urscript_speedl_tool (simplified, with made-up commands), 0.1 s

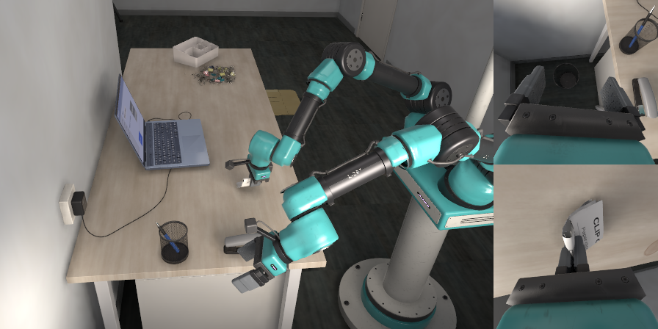R 68 916 1203, -9 97 24, -33 -26 91, 2. L 26 755 664, -77 64 0, 10 12 99, 94. Camera 965, 3 57 82, 100 -4 0

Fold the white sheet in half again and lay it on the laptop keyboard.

right: speedl(in_tool([-0.005, 0.104, -0.071, 0.52, 0.00, 0.00]), a=5)
right: rq_move(241)
left: speedl(in_tool([0.000, 0.000, 0.000, 0.00, 0.00, 0.00]), a=5)
left: rq_move(0)
